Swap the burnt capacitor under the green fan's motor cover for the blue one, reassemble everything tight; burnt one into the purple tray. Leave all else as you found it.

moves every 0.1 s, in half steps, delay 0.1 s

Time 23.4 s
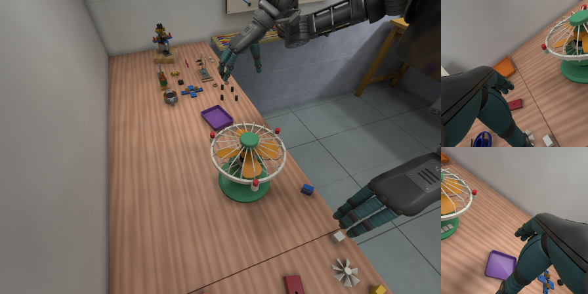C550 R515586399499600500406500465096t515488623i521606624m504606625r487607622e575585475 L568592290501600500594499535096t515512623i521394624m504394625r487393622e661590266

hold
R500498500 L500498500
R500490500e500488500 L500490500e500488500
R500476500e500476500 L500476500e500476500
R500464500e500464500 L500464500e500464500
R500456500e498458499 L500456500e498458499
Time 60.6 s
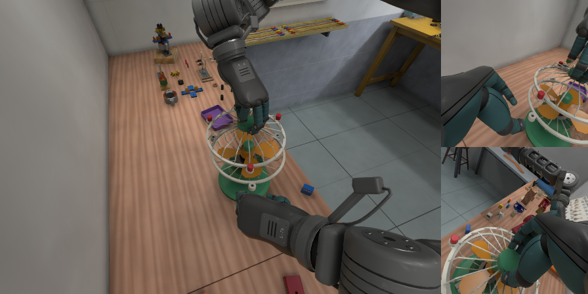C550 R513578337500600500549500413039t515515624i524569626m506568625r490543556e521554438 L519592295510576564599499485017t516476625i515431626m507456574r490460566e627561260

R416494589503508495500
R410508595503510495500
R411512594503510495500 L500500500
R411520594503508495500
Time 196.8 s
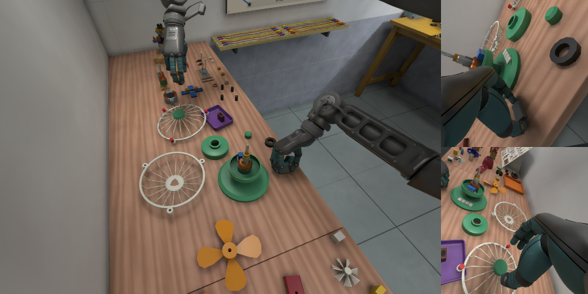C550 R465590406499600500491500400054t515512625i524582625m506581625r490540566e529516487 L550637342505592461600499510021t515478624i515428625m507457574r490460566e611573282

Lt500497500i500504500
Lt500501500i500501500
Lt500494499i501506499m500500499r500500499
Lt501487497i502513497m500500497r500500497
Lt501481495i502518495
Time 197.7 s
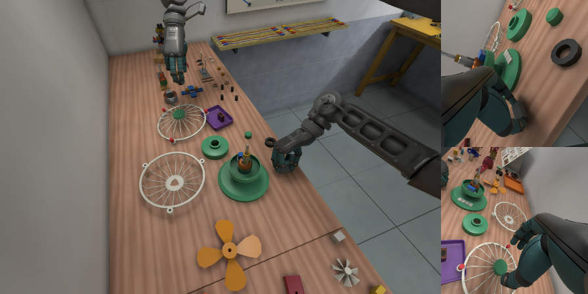C550 R465590406499600500491500400054t515512625i524582625m506581625r490540566e529516487 L550634342505592461600499510016t515475624i515432625m507457570r490460561e611573281

L475434501t502482495m500500497r500499497
L454416501
L443410506m500500497r500499498
L442414520
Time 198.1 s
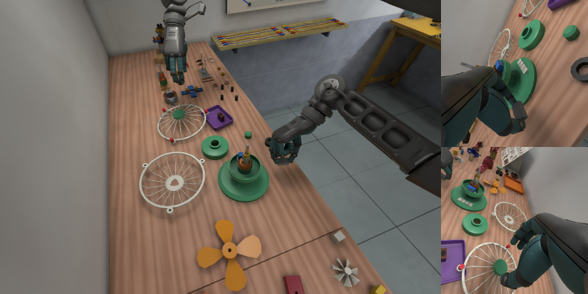C550 R465591406499600500491500400054t515512625i524582625m506581625r490540566e529516486 L545622342505592461600499510015t515475624i515432625m507457567r490459558e607572281

L424434517t501482495m500500497r500499498e438494529
L380458501e421484527
L370488487e430482522
L409516489m500498499r500499499e460488517
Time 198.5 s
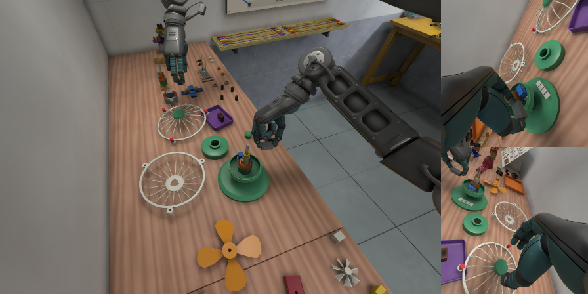C550 R465591407499600500491500400054t515512625i524582625m506581625r490540566e529516487 L524608344505592461599499510015t515475624i515432625m507457563r490458556e591569287

L464530495e486496509
L492520498
hold
hold
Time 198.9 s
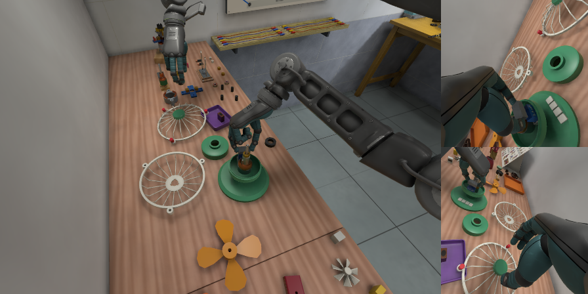C550 R465591406499600500491500400054t515512625i524582625m506581625r490540566e529516486 L516612343505592461599499510016t515475624i515432625m507455563r490457555e589568288

hold
hold
hold
L502502501
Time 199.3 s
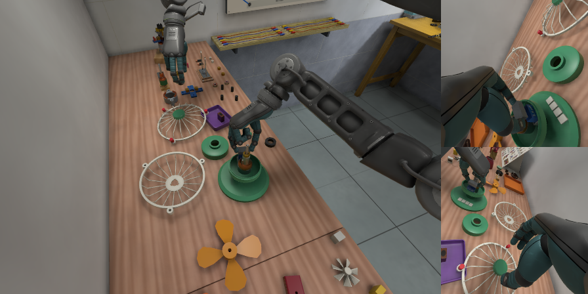C550 R465591406499600500491500400054t515512625i524582625m506581625r490540566e529516486 L516612342505592461600499510016t515475624i515432625m507455563r490457555e589568288

hold
hold
hold
L497504496513498493500
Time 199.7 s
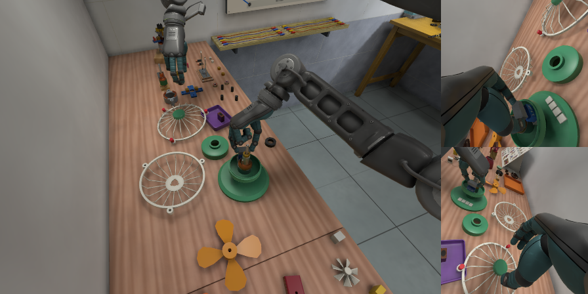C550 R465591406499600500491500400054t515512625i524582625m506581625r490540566e529516486 L516612343505592461600499510016t515475624i515432625m507455563r490457555e590569288

L497508494522498489500
L497510494518498491500
L499510497
L500510500
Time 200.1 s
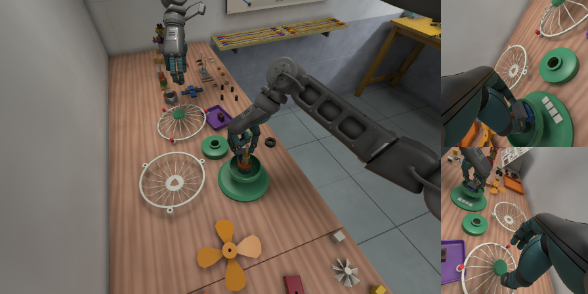C550 R465591406499600500491500400054t515512625i524582625m506581625r490540566e529516486 L516614342510595471599493511016t515475624i515432625m507455563r490457555e591569286

L500508500
L501504503
L504502505
L504500505
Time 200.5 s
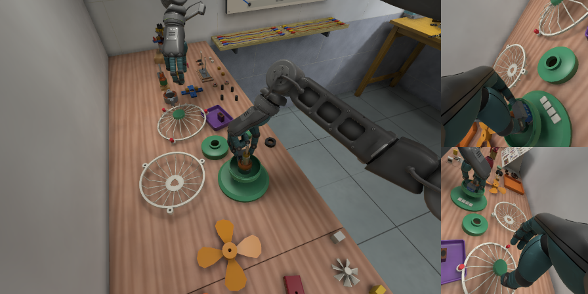C550 R465590406499600500491500400054t515512625i524582625m506581625r490540566e529516486 L516615342510595471599493511016t515474624i515432625m507455563r490457555e592569287

L504500505498498499500
L505502507493496505500
L505502507486498509500
L506504505484504510500
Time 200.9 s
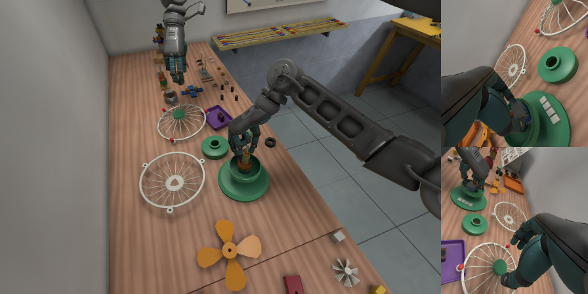C550 R465590406499600500491500400054t515512625i524582625m506581625r490540566e529516486 L516615343508594468599495513016t515474624i515432625m507455563r490457555e591569288

L504504502486508509500
L502506501
L498506499497498501500
L498506499499496497500
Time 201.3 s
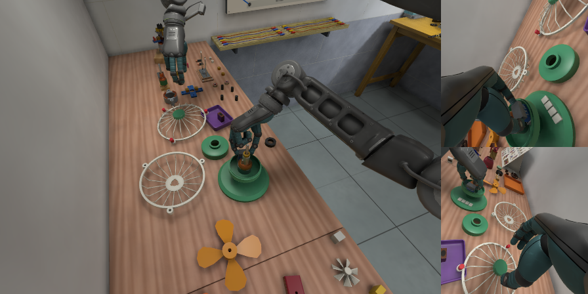C550 R465591406499600500491500400054t515512625i524582625m506581625r490540566e529516486 L516616343503592461600501510016t515474624i515432625m507455563r490457555e591569289

hold
hold
L501508498
L500512500500502500500
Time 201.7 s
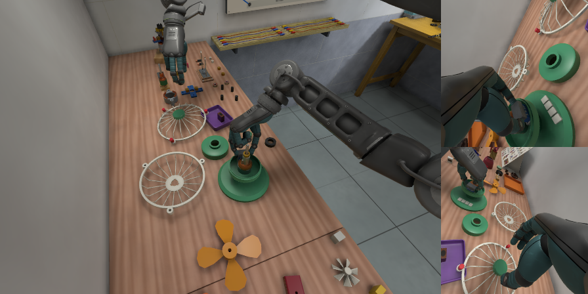C550 R465590406499600500491500400054t515512625i524582625m506581625r490540566e529516486 L516616343504592461599500511016t514474624i515432625m507455563r490457555e591569289

L500516500501504498500
L501516498
hold
L502508501
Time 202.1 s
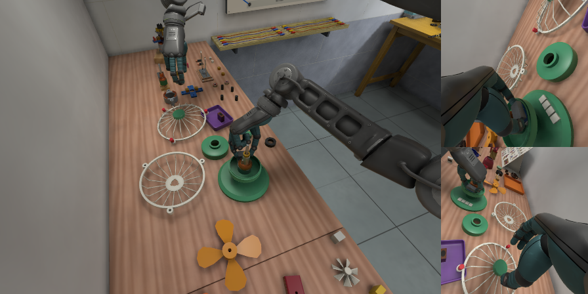C550 R465591406499600500491500400054t515512625i524582625m506581625r490540566e529516486 L516618343504592461600500509016t514474624i515432625m507455563r490457555e591569289

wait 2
L502502501
L502496501
L502496501
hold
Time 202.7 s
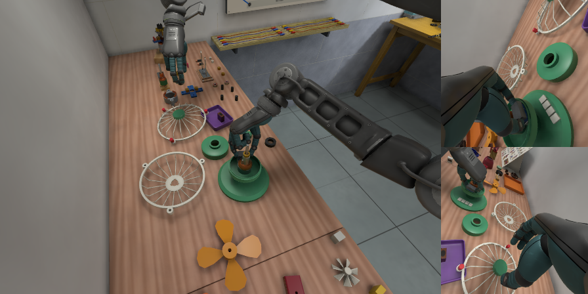C550 R465591406499600500491500400054t515512625i524582625m506581625r490540566e529516486 L516617343504592461600500509016t514474624i515432625m507455563r490457555e591569289

hold
L500506500
L500512500
hold
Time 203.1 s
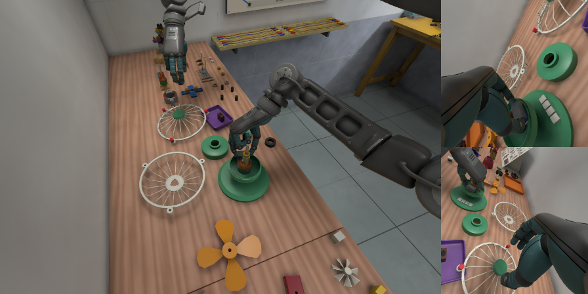C550 R465590406499600500491500400054t515512625i524582625m506581625r490540566e529516486 L516617343504592461600500509016t514474624i515432625m507455563r490457555e591569289

hold
L502508501
hold
R503502499t500501500 Lt503487497i502514496
R513514484500506500500t500505499i500497500m500497499r500500499 L502504501t501496499i501505499
R527528465500512500500t500500499i500500501m501500500r500499500 L502500501t500501500i500499500e493498496
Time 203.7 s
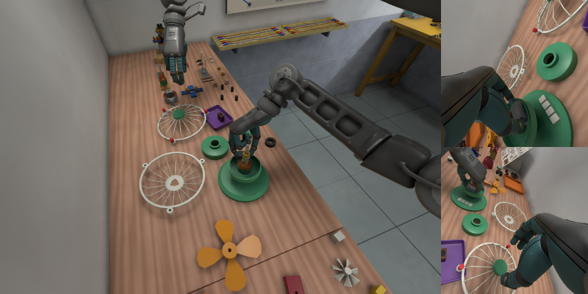C550 R465591406499600500491500400054t515512625i524582625m506581625r490540566e529516486 L516618343504592461600500509016t514475624i515432625m507455563r490457555e591570289

R544544446500518500500t500505499i500497500m500497499r500500499 L503500499t500503500i500497500
R550554434502522501500t500499500i500499500m500500501r500500501e491518486 L501498498t500505500i500495500
R556560426500524500500i500499500 L500488500t501507500i500493500m500501505r500502504
R558560422500524500500 L500476500t501505500m500502507r500501505
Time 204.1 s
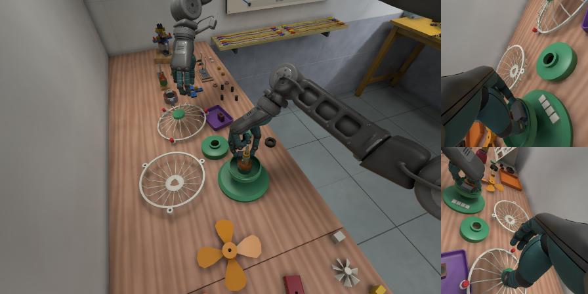C550 R473599397499600501480501402048t515516624i524579625m506579625r490540566e529519485 L516617343504592461600499509021t513478624i514429625m507455563r490457555e590569288

R560562423500526500500 L500460500t501502500i500498500m499502507r500501505
R558562422499526502500 L500448500m499500506r500501506
R554558427499524502500 L498424499i501501500m499500505r500501505
R550552434500522500500 L498408495503502499500r500501505
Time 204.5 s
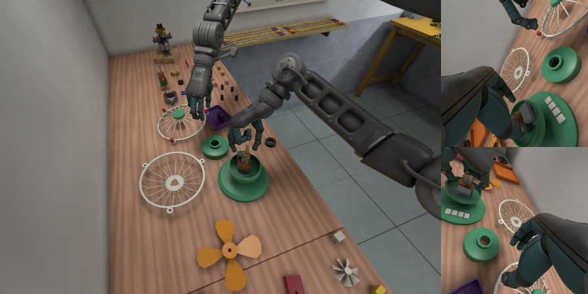C550 R487613379499600500461500408050t515515624i524580626m506580626r490540566e528533477 L516608343504592461600499509027t514482624i514424625m506457571r490459563e589568288

R538542448500518500500 L496414469514514498500m500500502e500484448
R529532461500514500500 L496434435528528499500e530476398
R515518476 L493464404542538497500e566464363
L493488393551544493500e590452357
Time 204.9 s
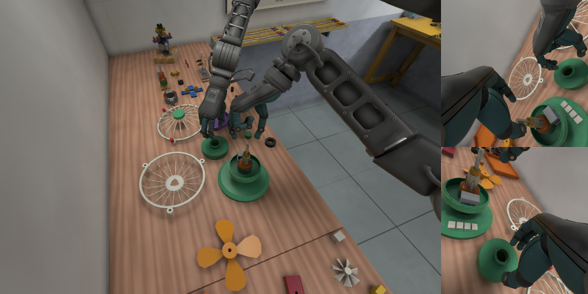C550 R494621369500600500450500413050t515515624i524580626m506580626r490540566e530543471 L515592335500596474600498496027t514482624i515424625m506457574r490460566e594564271

L489502395550546490500e593454386
L488506401548544489500e579466426
L487510403547540484500e553480462
L485512402544540480500e521492486
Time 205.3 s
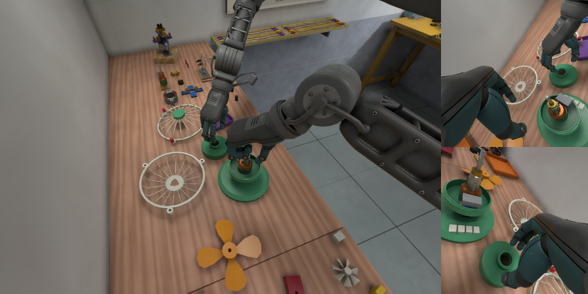C550 R494621368500600500450500413050t515515624i524580626m506580626r490540566e530543471 L514593318503600504595498467027t514482624i515424625m506457574r490460566e608557255

L486512409540538480500e491494495
L489512426534534482500
L493506449525526486500
L496502478513514493500
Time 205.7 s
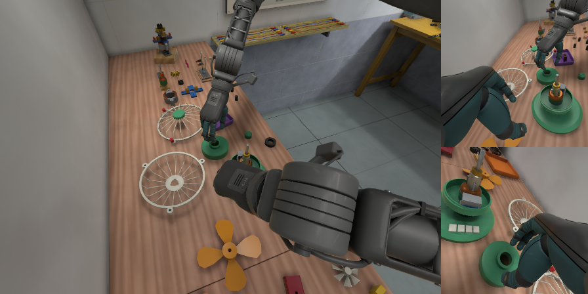C550 R494621368499600500450500413050t515515624i524580626m506580626r490540566e530543471 L512595299523593530581499442027t514482624i515424625m506457574r490460566e606555253

L500502496
hold
hold
R492512489
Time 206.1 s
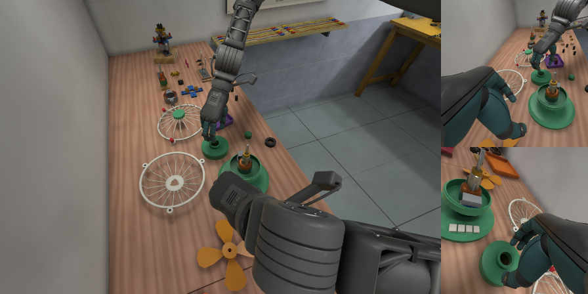C550 R494621369500600500450500413050t515515624i524580626m506580626r490540566e530543471 L512595297525591532579500439027t514482624i515424625m506457574r490460566e605555253

R488524480
R491530482
R497528492
R500530500
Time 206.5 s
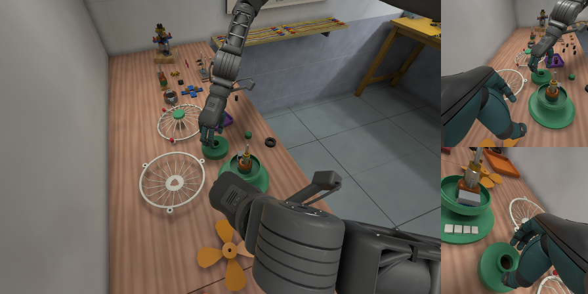C550 R493625366500600500451500413050t515515624i524580626m506580626r490540566e530546468 L512595297525591532579499439027t514482624i515424625m506457574r490460566e605555253

R499528502
R500518500
hold
R500500500
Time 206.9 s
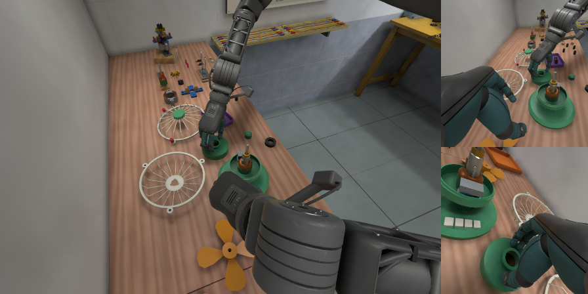C550 R493630366500600500451500413050t515515624i524580626m506580626r490540566e531548466 L512595297525591532579499439027t514482624i515424625m506457574r490460566e605555253

hold
Rt500505501i500495500m500494500
hold
Rt500505500i500495500m500494500
Rt500505500i500494500m500494500
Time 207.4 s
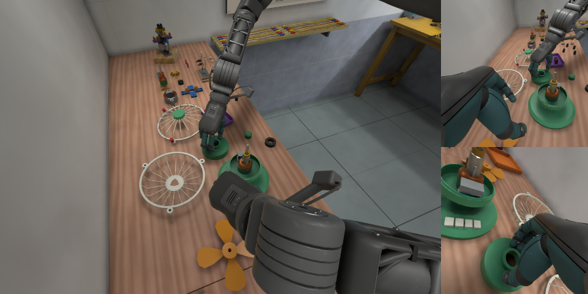C550 R493630366500600500450500413043t515518625i524576626m506576626r490540566e531548466 L512595297525591532579499439027t514482624i515424625m506457574r490460566e605555253

Rt500505500i500494500m500494500
Rt500504500i500494500m500494500
Rt500500499i500494500m500499500
Rt500506499i500498500m500497499r500500499
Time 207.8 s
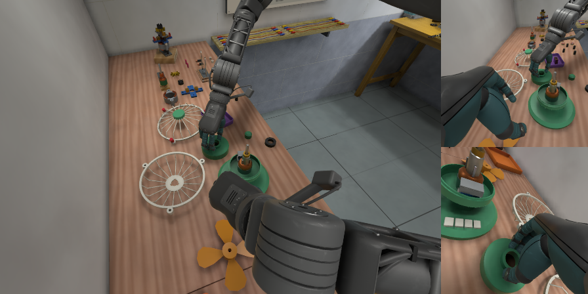C550 R493630366500600500450500413035t515521625i524570626m506571626r490540566e531548466 L512595297525591532579499439027t514482624i515424625m506457574r490460566e605555253

Rt501514497i499496498m500494497r500500497
Rt502521496i499494498m500492497
R500498500i499492498m500491497r500500497
R500488500r500500497
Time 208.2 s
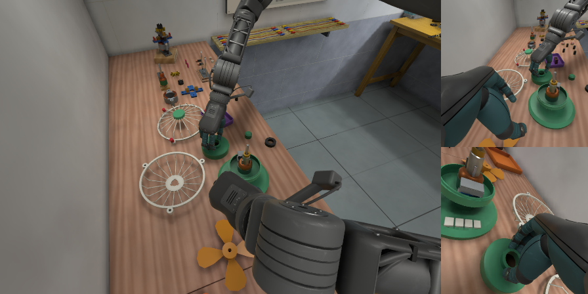C550 R493630366500600500450500413033t515522624i524569625m506570626r490540564e531548466 L512595297525591532579499439027t514482624i515424625m506457574r490460566e605555253

R500474500r500500497
R502458496r500500497
R505446491500496500500r500500497
R515426476500490500500
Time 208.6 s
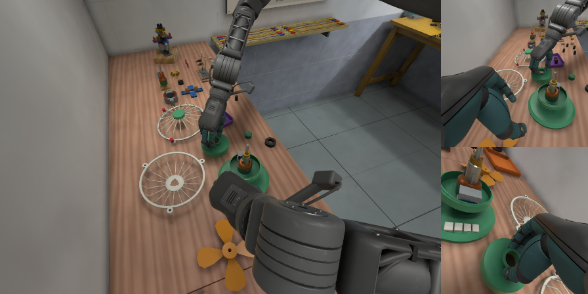C550 R493626365499600500450500413032t515522625i524569625m506570626r490540561e530546468 L512595297525591532579499439027t514482624i515424625m506457574r490460566e605555253

R525408465500482500500r500501497
R532398456500478500500
R535394455500478500500
R537394450500476500500r500501499
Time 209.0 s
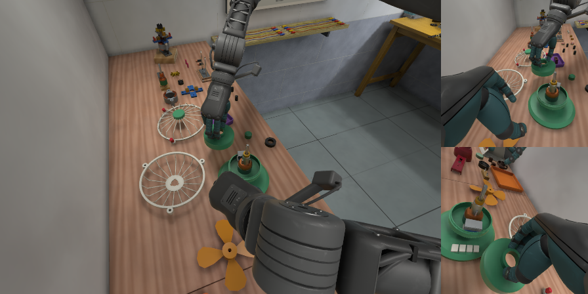C550 R497608359499600500460500408032t515522625i524569625m506570626r490541557e526542468 L512595297525591532579499439027t514482624i515424625m506457574r490460566e605555253

R539398446501474498500
R548420433501468498500
R557446421500462500500e459504431
R558486422500462500500e470512428
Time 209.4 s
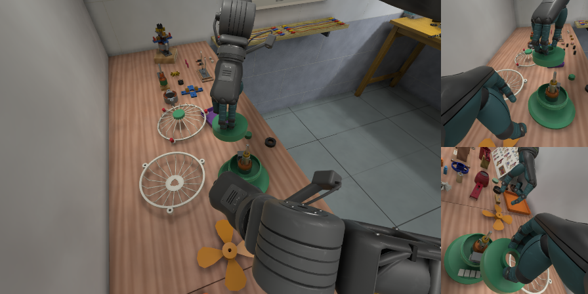C550 R507587346499600500481500402032t515522625i524569625m506570626r490542556e517540457 L512595297525591532579499439027t514482624i515424625m506457574r490460566e605555253

R547520434500468500500e483520437
R528556463499482497500e501526462
R510574485
R500572500500500500500
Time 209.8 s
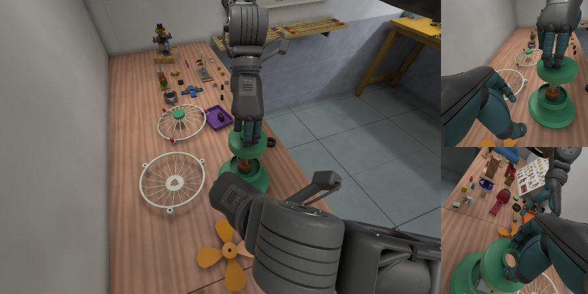C550 R516590334499600500500500400032t515522625i524569625m506570626r490542556e515543449 L512595297526591532579499439027t514482624i515424625m506457574r490460566e605555253

R501560503
R500534500
hold
hold
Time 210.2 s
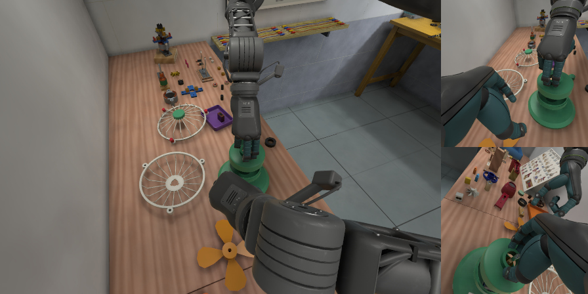C550 R516603335500600500500500400032t515522625i524569625m506570626r490542556e518547448 L512595297525591532579499439027t514482624i515424625m506457574r490460566e605555253

hold
hold
R500512500498500499500
R497526501
R499532502
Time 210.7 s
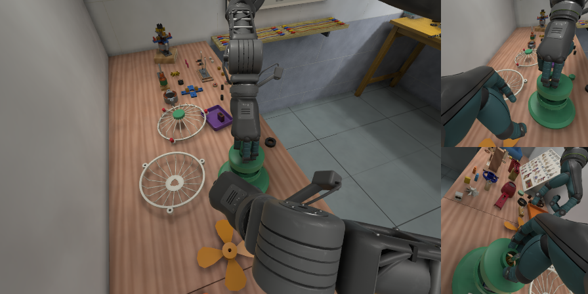C550 R516604334500600500500500400032t515522625i524569625m506570626r490542556e518547448 L512595297525591532579499439027t514482624i515424625m506457574r490460566e605555253

R500526500
R500516500
hold
hold
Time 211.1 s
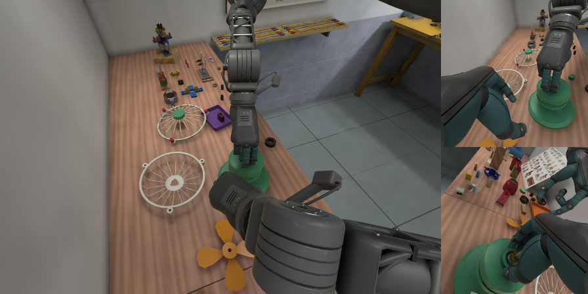C550 R516609335500600500500500400032t515522625i524569625m506570626r490542556e519549448 L512595297525591532579499439027t514482624i515424625m506457574r490460566e605555253

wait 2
R500508500
R500516500
R500520500
R500516500
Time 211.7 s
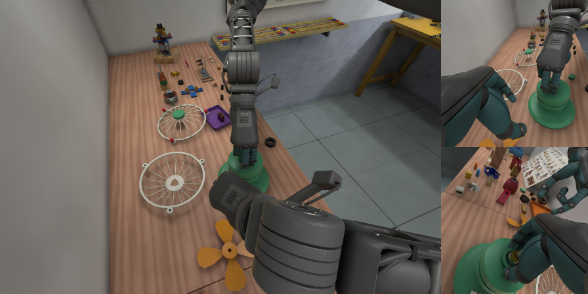C550 R515610335500600500500500400032t515522625i524569625m506570626r490542556e520549448 L512595297525591532579499439027t514482624i515424625m506457574r490460566e605555253

hold
hold
hold
Rt500509498i499496499m500495499 L477514506494488503500t501496500i500505500
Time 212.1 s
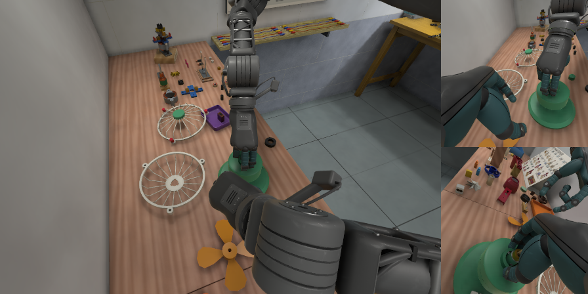C550 R515612334500600499500499400032t515522625i524569625m506570626r490542556e520550447 L512595297525591532579499439027t514482624i515424625m506457574r490460566e605555253

Rt501500500i500500501m500499500 L450532510487474507500
Rt500498500i500502500m500502500 L426550518481462510500
Rt500496500i500504500m500505500 L409558518477454513500t500497500i500504500
Rt500493500i500509500m500509500r500499502 L401564521473448513500t500497500
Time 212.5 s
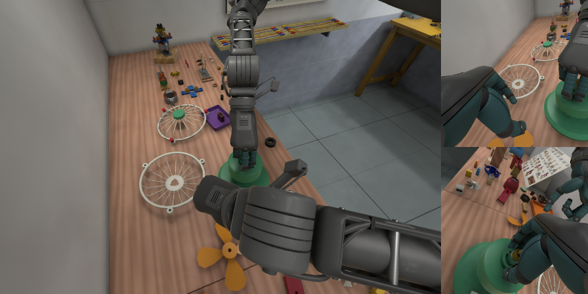C550 R515612334500600499500499400036t515520625i524570626m506571626r490542556e520550447 L500603299515595527590498456021t515478624i516429625m506457574r490460566e602557256

R502502501501498498500t500493500i500508500m500509500r500499505 L399566522472446510500
Rt500493500m500508500r500498506 L400564523471448508500t500498500i500504499
R500500500t500497499i500503499r500499506 L403560522470452505500i500501500
R500488500t500501500m500503500r500499505 L421548518476460503500t500497499i500505499r500500499
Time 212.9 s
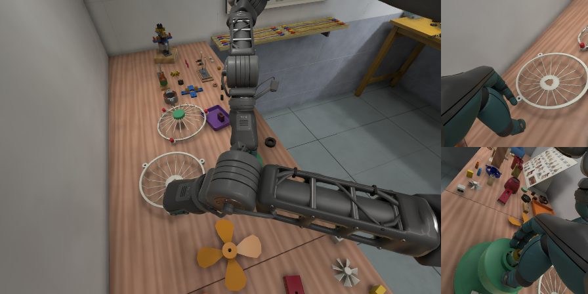C550 R515612335500600500501500400052t515513624i524579626m506580625r490540562e520550447 L477618303503600508600498495016t515476624i516433625m506457574r490460566e587563275

R500474500500502500500 L442536513481470502500t500501500i500499500r500501500
R500458500i500499500m500498500r500500502 L469520507488484501500t500496499i500504499m500500499r500500499
R500444500m500497500 L487506503t499501501i499497501m500500501r500500501
R497422501m500497500 L499502497
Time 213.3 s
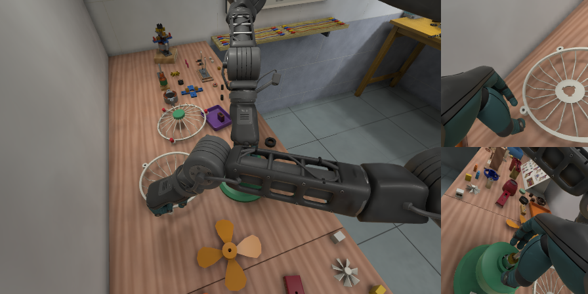C550 R515606335500600500500500400050t515515625i524579625m506581625r490540566e519549448 L469623304502600500600498508013t515474623i516434625m506457574r490460566e580562283

R490410502 Lt500502501m500500501
R452436518500498500500
R414482536500496500500
R394524544500496500500
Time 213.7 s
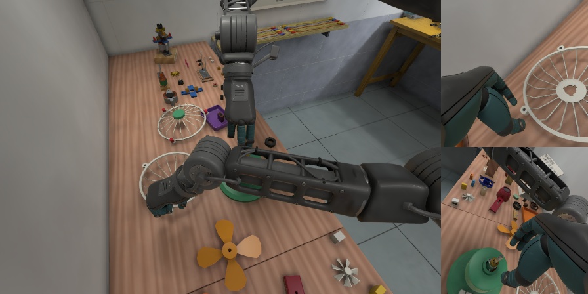C550 R509592337500600500501500400049t515515625i524578625m506579625r490540566e515543450 L469623304501600500600499508016t515475624i515431626m506457575r490460567e580562283

R395548542500496500500
R401560539500496500500
R403564540500496500500
R405566541499496502500e495502484
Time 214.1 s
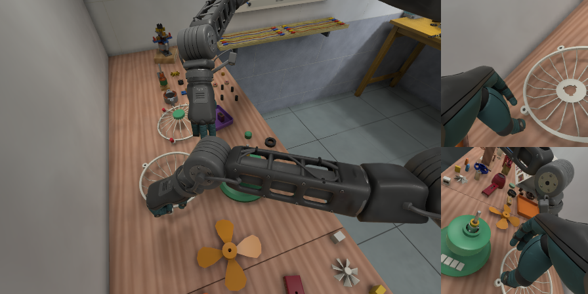C550 R488601345500600500504500400049t515515625i524578625m506579625r490540566e515540453 L469623304501600500600499508016t515475624i515431626m506457575r490460567e580562283

R406568539501496503500
R409564536501496503500
R415560535
R431548529500498500500
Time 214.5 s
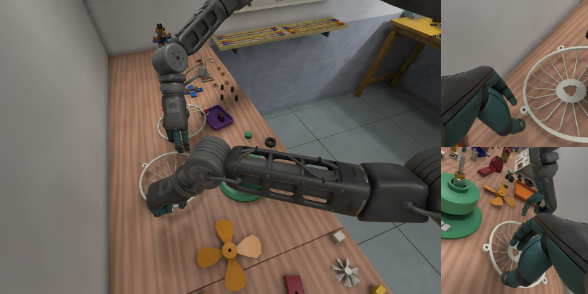C550 R469615353500600500507500400049t515515625i524578625m506579625r490540566e514541448 L469623304501600500600499508016t515475624i515431626m506457575r490460567e580562283

R448536523500498500500
R471520512
R489508503501498503500
hold
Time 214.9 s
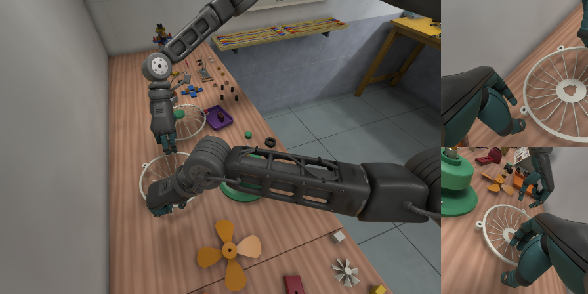C550 R460622357500600500508500400049t515515625i524578625m506579625r490540566e513544441 L469623304501600500600499508016t515475624i515431626m506457575r490460567e580562283

hold
R500514491t500506500i500494500m500494500 L490514502500498500500
R499528484t500512500i500488500m500488500 L480528503
R501534485500498500500t500512500m500488500 L482532504
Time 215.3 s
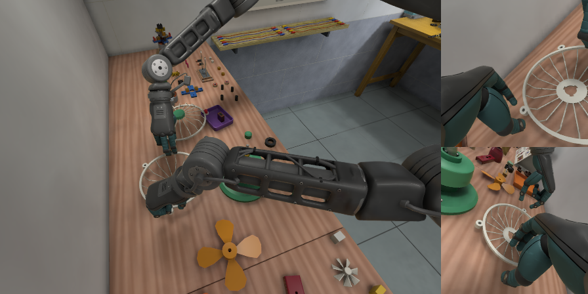C550 R460623356500600500508500400043t515517625i524575625m506576625r490540566e513544440 L468625304502600500600498509016t515475624i515431626m506457575r490460567e579562284

R500528491t500502499i500499500m500499499 L490526502
R502526496t500507499i499497500m500497499r500500499 L497526501
R502524501t500501500i500499500r500500501 L500524500
R500516500t500507499i499495500m500494500r500500499 L500516500
